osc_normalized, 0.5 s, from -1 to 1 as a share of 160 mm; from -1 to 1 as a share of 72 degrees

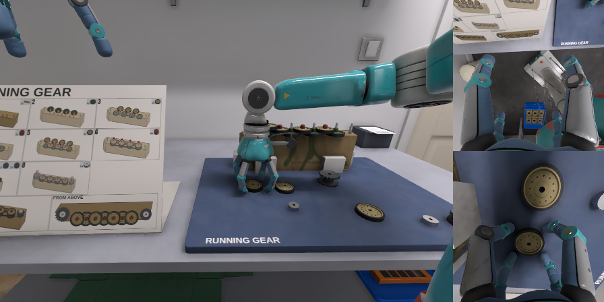R 405 -399 828, 0 0 -100, -14 99 0, 63, tips 0 -38 123, 38 0 123, 0 38 123, -38 0 123. L 415 -52 1112, 0 0 -100, 0 -100 0, 126, tips 0 73 123, 73 0 123, 0 -73 123, -73 0 123. Base. Head -43 21. Camera 145 -63 1077, 68 -64 -36, -68 -73 0

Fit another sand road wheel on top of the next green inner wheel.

[-0.002, -0.005, 0.008, 0.000, 0.000, 0.000, 0.27, 0.000, 0.054, 0.000, -0.054, 0.000, 0.000, 0.000, -0.053, 0.000, 0.057, 0.000, 0.000, 0.000, 0.000, 0.000, 0.000, 0.000, 0.000, -1.00, 0.000, 0.000, 0.000, 0.000, 0.000, 0.000, 0.000, 0.000, 0.000, 0.000, 0.000, 0.000, 0.000, 0.000, 0.000, 0.000, 0.000]
